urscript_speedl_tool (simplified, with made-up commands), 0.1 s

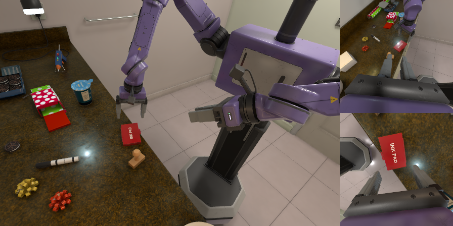R -115 531 553, -11 99 -8, -96 -13 -26, 87. L 104 328 358, -71 58 39, 61 23 76, 26. Camera 1525, 6 68 73, 100 -9 0

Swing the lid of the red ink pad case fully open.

right: speedl(in_tool([0.002, -0.001, 0.026, 0.00, 0.00, 0.00]), a=5)
right: rq_move(19)
left: speedl(in_tool([-0.023, 0.072, 0.206, 0.17, 0.07, 0.60]), a=5)
left: rq_move(184)
